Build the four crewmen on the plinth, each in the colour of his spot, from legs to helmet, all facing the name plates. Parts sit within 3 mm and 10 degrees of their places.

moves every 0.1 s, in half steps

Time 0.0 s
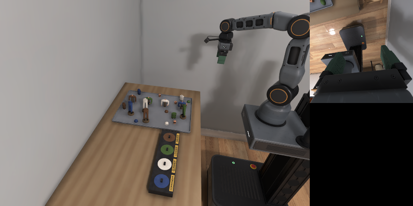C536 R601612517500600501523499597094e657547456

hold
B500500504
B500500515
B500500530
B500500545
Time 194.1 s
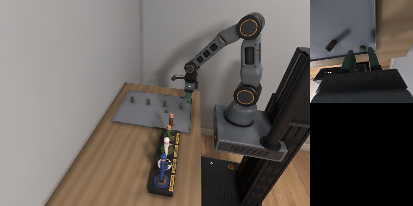C536 R554661489500600500520500598034e602549457

R500534504502498500500
R500518500
R500506500
hold
hold
R500500500
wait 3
R500506500
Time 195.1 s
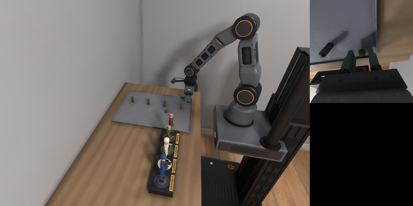C536 R554666489500600501519499598034e598550460

R500512500500502500500
R500514500
R500514500
R500514500
R500512500
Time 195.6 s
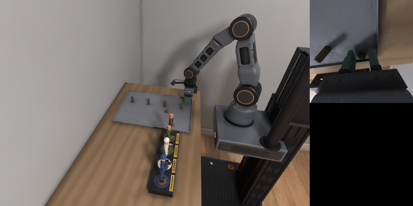C536 R554670489500600501520499598034e596552462

R500508500
R500504500
hold
hold
R500500500
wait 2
R500500500500500500465
hold
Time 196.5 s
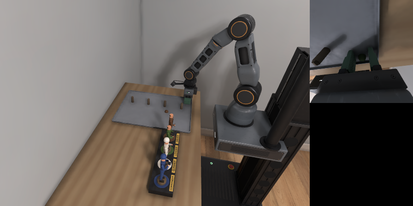C536 R554671489500600501520499598034e595552462

hold
hold
hold
hold
R500490500
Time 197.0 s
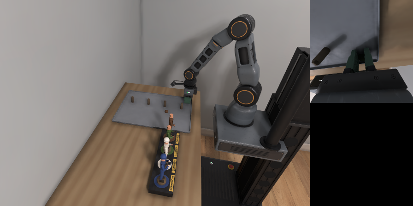C536 R554671489500600501520499598018e595552462

R500470498
R494448486
R485430466
R476422445
R470424425
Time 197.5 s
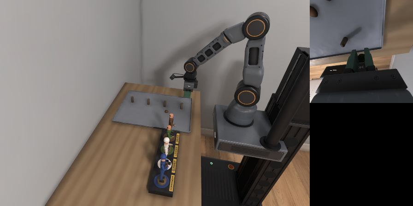C536 R550653480500600501520499598018e606548453

R463432411
R461442403
R461448399
R461452397
R457458395
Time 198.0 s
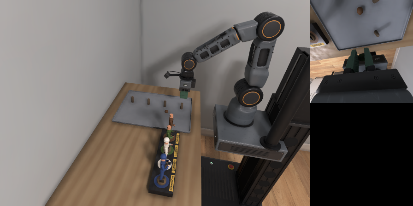C536 R540638453500600502520498598018e613547447

R457462395
R456464391
R456468391
R455472391
R454474389
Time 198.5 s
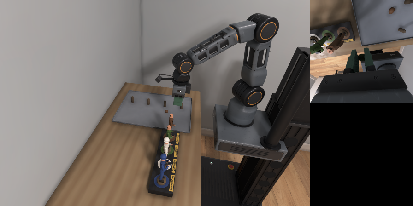C536 R528628423500600501520499598018e605548444

R456476389
R456480391
R457486395
R461492405
R470498423498500500500
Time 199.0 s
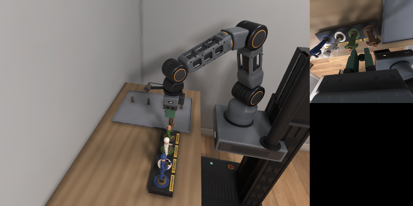C536 R517623395500600501520499598018e591553433

R476506443
R485512462
R493516484
R498514496
hold
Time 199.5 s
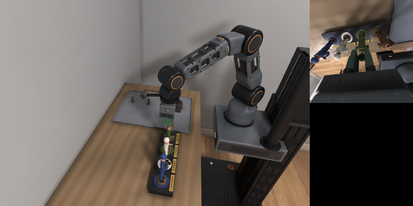C536 R515626388500600500520500598018e586556429

hold
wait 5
R500504502
R500510502502500502500
R500512500
R502510500
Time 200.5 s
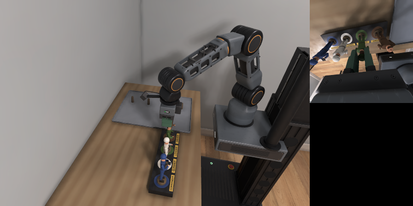C536 R515628388499600501520499598018e586556428

R502510502
R500508502
R498508500
R500506500
R500506500
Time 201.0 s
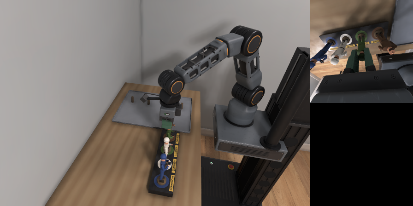C536 R515631389499600501520499598018e585556428

R500504500
R500502500
hold
hold
R500502500500500500516
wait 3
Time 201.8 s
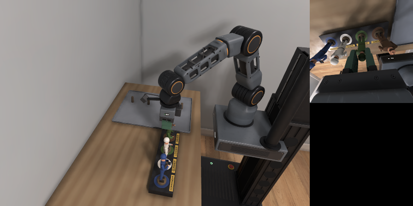C536 R515631389499600501520499598027e585556428

hold
hold
R500490500
R500476500
R500468510
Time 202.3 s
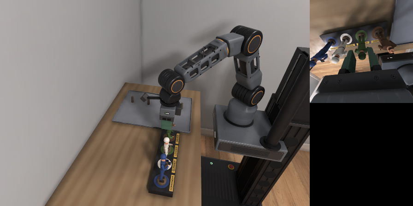C536 R515629389499600501520499598034e586556428

R501470524
R502476550
R502484578
R505492598
R505502608
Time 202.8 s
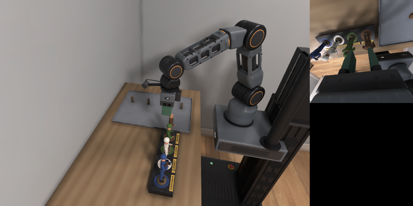C536 R515623405499600501520499598034e591552436

R506512612
R506518612500500498500
R504526610
R504536610
R505546606
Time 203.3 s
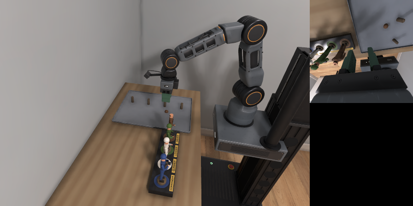C536 R516629436500600501520500598034e595550444

R505556600
R503568590
R503580580
R504588564
R503588542
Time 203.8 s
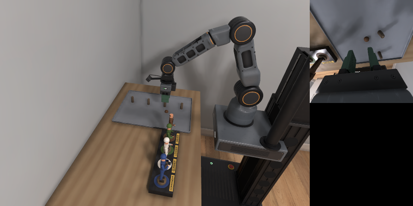C536 R517649459500600500520500598034e588553451

R501580526
R500566512
R500548504500500500500
R500532502
R500516500
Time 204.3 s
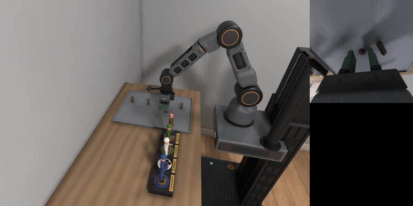C536 R517665463500600501520499598034e579558453

R502506500
hold
R500500500
hold
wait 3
R500506500
